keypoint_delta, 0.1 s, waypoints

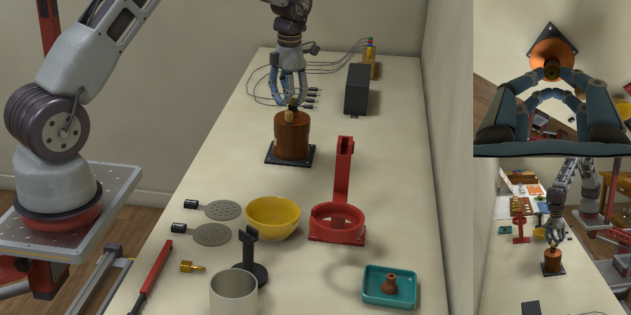R 127 634 1507, -1 100 0, 51 0 -86, 19, tips 19 -17 146, 18 17 146, -18 5 142, -18 -5 142. Camera 1619, 0 47 88, 100 0 0

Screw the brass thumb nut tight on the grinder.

R499500514524500491475500511t499524488i500465481m500478487r500522487
